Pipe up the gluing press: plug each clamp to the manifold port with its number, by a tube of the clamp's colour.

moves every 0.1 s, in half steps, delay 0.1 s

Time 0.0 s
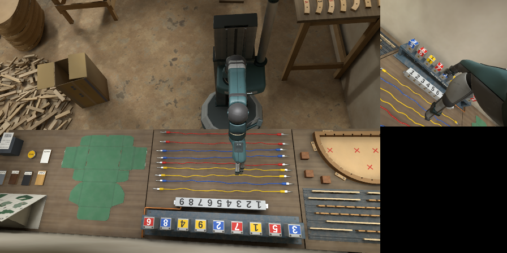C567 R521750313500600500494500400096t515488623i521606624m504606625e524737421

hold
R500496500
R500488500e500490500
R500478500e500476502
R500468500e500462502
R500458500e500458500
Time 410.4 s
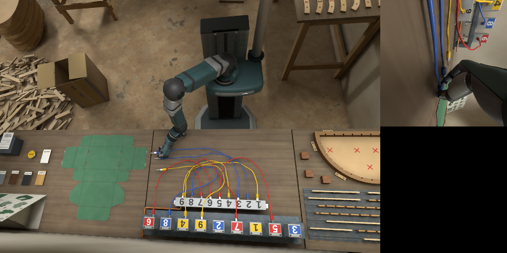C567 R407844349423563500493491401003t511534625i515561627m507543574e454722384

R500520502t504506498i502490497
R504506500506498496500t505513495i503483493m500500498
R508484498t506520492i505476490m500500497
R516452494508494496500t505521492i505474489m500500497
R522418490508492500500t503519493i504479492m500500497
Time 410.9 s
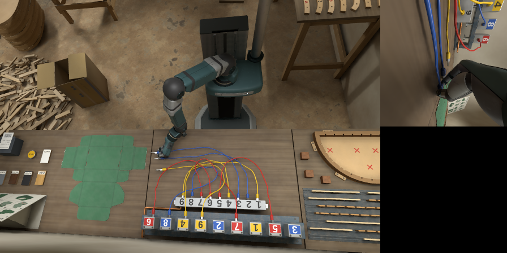C567 R409840348424565500495494400000t513536624i516558626m507544571e457717386

R530400488508490500500t502513496i502486495m500500497
R538398484508488500500t502511497i502488496m500500497
R558410478508484502500t503513496i501486495m500500497
R578428472510478502500t503511497i502488496m500500497
R594450466510474502500t503513496i502486495m500500497
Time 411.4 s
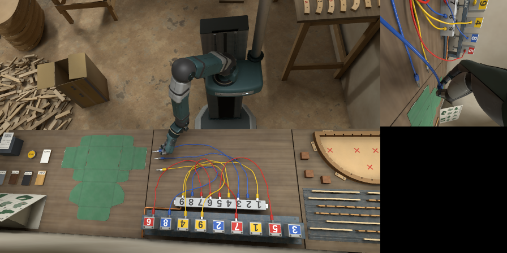C567 R421817343423564495508502400001t513535625i517559626m507544567e473695393

R600468462510472502500t503516495i502483494m500500497
R606478460508470502500t503518494i502482493
R608480460508470502500t503520493i502480492m500501498
R608480460508468504500t504522492i504478491
R610482460508468504500t504523491i504477490
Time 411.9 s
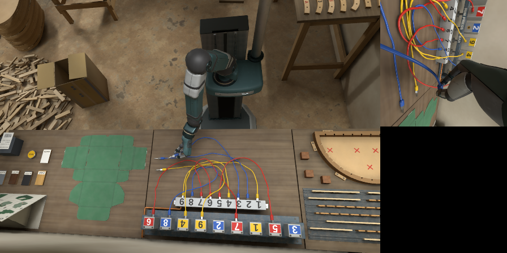C567 R448810334425563480534510406001t513536624i516558626m507545563e488687393

R610480458508468504500
R610480458508468504500t504522492
R610480458506468504500
R610480458506466504500t507521492
R610480458506466504500
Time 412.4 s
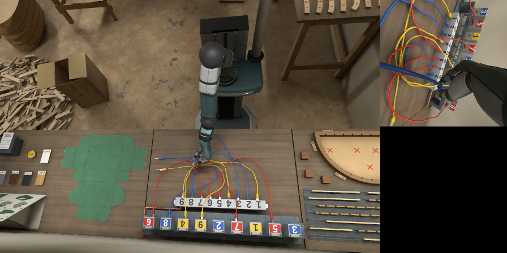C567 R475804323430561463558518421000t509538624i521557626m507545563e501682395

R610480458506468504500t510521492
R610480460506468504500
R610480460506468506500
R610480458506468506500
R612480458506468506500t511521492i499477490
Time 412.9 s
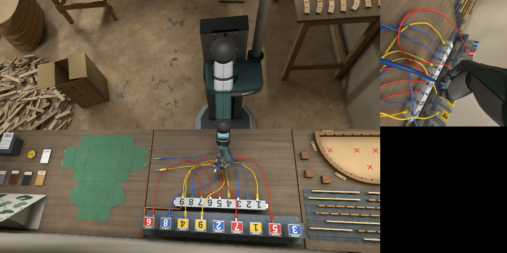C567 R502799313440560448577525441000t510538624i521557626m507545563e511680398

R612482458504470506500
R612484458504470506500
R610490458504472506500t510522491i503477490
R610494458504472506500t506522491i504477491
R610500456504474506500
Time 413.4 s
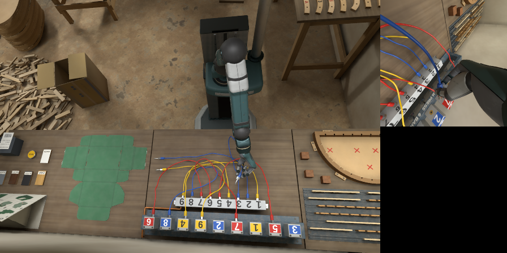C567 R529796301451560436587532463000t519536625i516559626m507545563e520682395

R610502456504474508500t501522491
R610508454504474508500
R608514454502476508500
R606522454502478506500t500521492i503476490
R604526452502480506500
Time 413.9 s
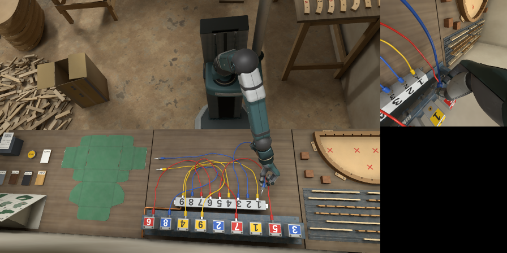C567 R556798289462559429590540484000t518537624i516559627m507545563e530690386

R600528452502480508500
R594528450502482508500
R578526446502486506500
R558524442500492504500t500521491
R534520444
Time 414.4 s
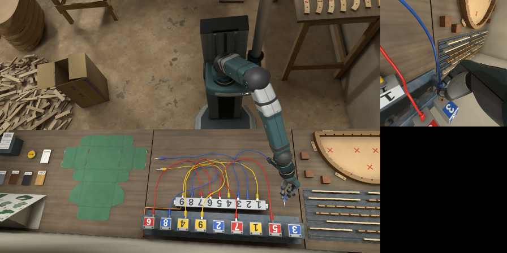C567 R577805275468558425589545497000t517537624i515559627m507545563e540705375

R516516450500500500500
R504510460500502500500
R500506472
Rt500518494i504479492
Rt500512496i503485495
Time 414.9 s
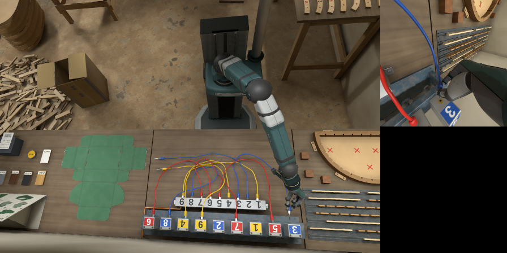C567 R579808266467558426589546496000t515537624i515559627m507545563e542713370

R500500500t499510497i502487496
Rt501510497
hold
Rt503511497
hold
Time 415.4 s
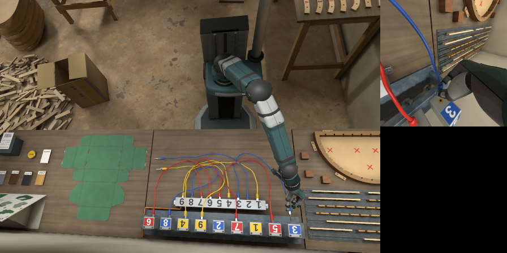C567 R579808266467558425589546496001t512536624i515559627m507545563e542713370

hold
hold
hold
R502500502
hold
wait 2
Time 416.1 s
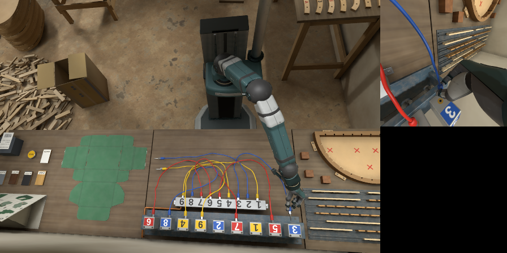C567 R579808266467558425589545496001t513536624i516559627m507545563e542713370

R496498496500502500500t502513496i503486495
R492498490t502515495i503484494
R492498488
R496500488
R502500490i502485495
R502502490
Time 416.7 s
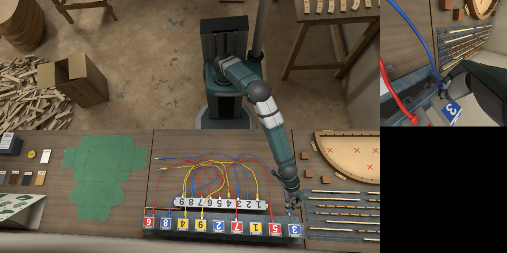C567 R578808263467558426589546496001t512536624i517558626m507545563e542714369

R500500494
R496498494500502500500
R498498492
R502500488t504516495i502483494
R504502484t504519493i502480492
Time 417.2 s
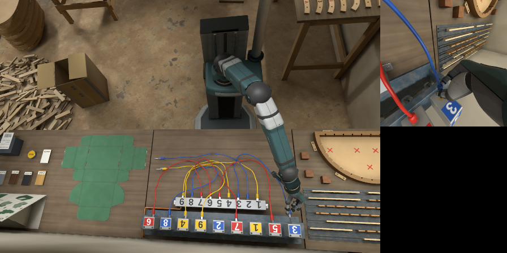C567 R578808262466558426589545495001t512536624i517558626m507545563e542716368

R502500482t504522492i502478491
R498498478t503525490i503476490
R496500476t504528488i503474488
R498502482t507529487i499472486
R500498482498502498500t513528487
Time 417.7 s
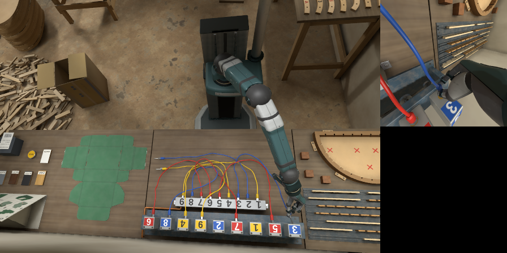C567 R578808259466558426589546495000t505538623i518556626m507545563e542718367

R500498484t517528488i504474487
R498500490t518524491i502477489
Rt519516495i501484493m500501499
R500500500t519511498i500489496
R500500504
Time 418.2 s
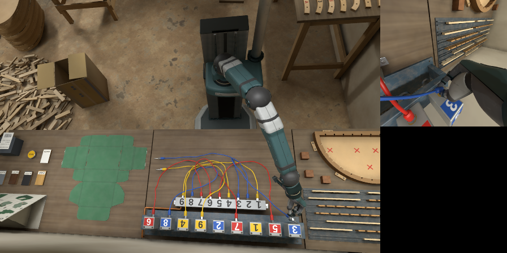C567 R579808257466558426589545494000t504539622i518556626m507545562e542720366

R500500506t517515495i501485494
Rt512520493i502482493
Rt505516494i502486495
Rt500515495
hold
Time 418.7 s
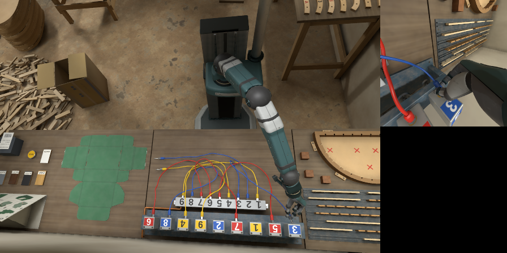C567 R579808257466558426589545494001t520536624i516559626m507546562e542719366

Rt498515495
hold
hold
R498500500
hold
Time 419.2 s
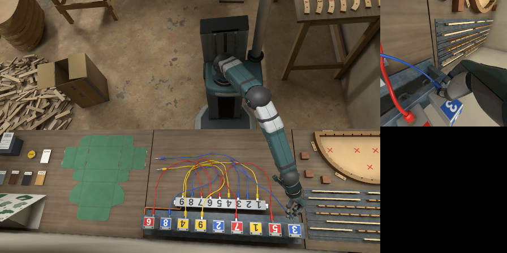C567 R579808258466558426589545494001t517536624i515559627m507546562e542719366

hold
R498500500
Rt500515495i503484495
hold
hold
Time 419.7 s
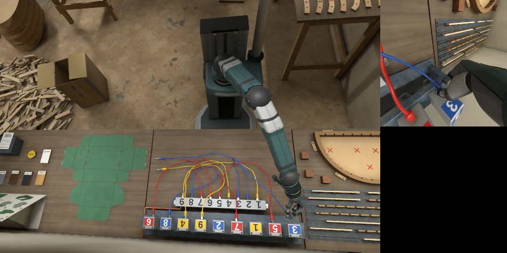C567 R578808258466558426589545494001t516536624i516559627m507546562e542719366

Rt500514495i502484494
hold
hold
hold
hold
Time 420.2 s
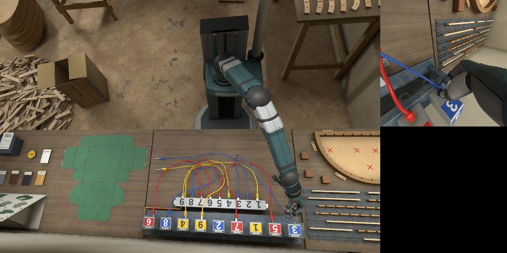C567 R578808258466558426589545494001t514536624i516559626m507546562e542719366

hold
hold
hold
hold
Rt501515495
hold
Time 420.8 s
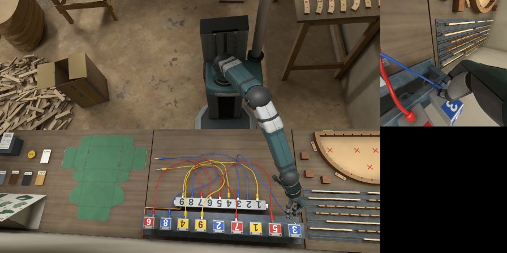C567 R578808258466558426589545494001t514535624i516558626m507546562e542719366

R500500504
R500500516500498500500
R500500526
R500498532
R500500530502498500500
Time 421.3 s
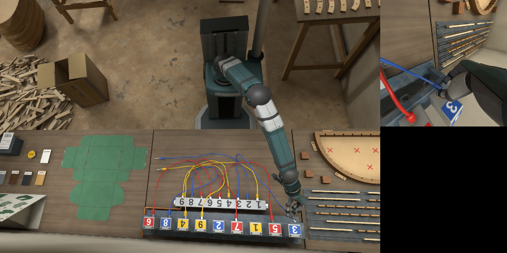C567 R578808261466558426589545495001t512536624i516559626m507546562e542715368

R500500526
R500500518
hold
R500500502
hold
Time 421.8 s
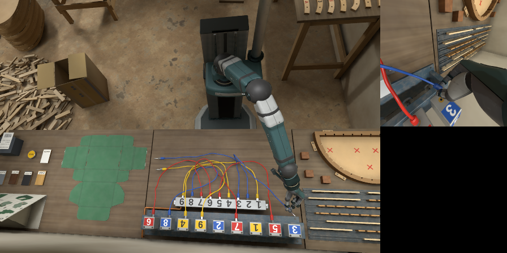C567 R578808266467558426589545496001t512536624i516559626m507546562e542712370

hold
hold
hold
hold
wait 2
R502502520498502496500
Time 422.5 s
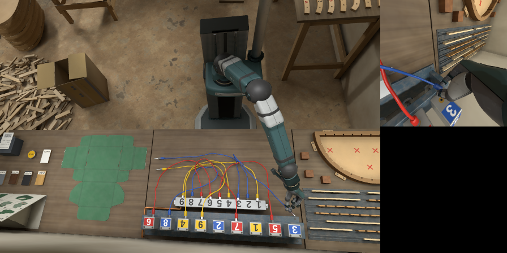C567 R578808266467558426589545496001t512536624i516558626m507546562e542712370

R508504540498504492500
R512508564500504488500
R516510578500506486500
R516518594500510480500
R516526604502512474500t504518494i503482494m500499501
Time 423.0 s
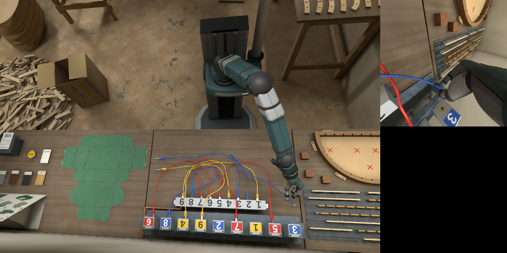C567 R582811282470561427593535491001t512536624i516558626m507546562e543704377

R512538604502516470500t504521492i503480492
R506548594504518468500t505524491i504477491
R500556582504520466500t505526489i505474488
R496558572504520466500t506528488i505472487
R494556560504520468500t507529487i506470486
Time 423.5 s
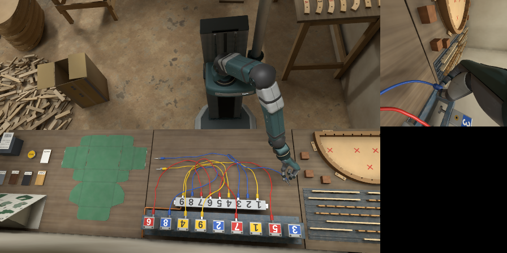C567 R583823306477571433597508476000t510537624i516558626m507545563e546703380

R494554548504516472500i505471486
R492558526504514480500
R490562504502510488500t509523491i503478490m500501499
R490556488500508494500t509518494i502482493
R490546482t510521492i502479491
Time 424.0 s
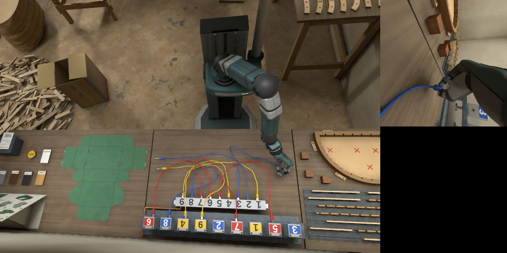C567 R581838311482576437593493465000t508537623i519557626m507545562e549713373

R492534484500502500500t511524491i501477490
R496528490t511527489i504475489
R498516496500500500500t512530486i505472487
hold
Rt513529487
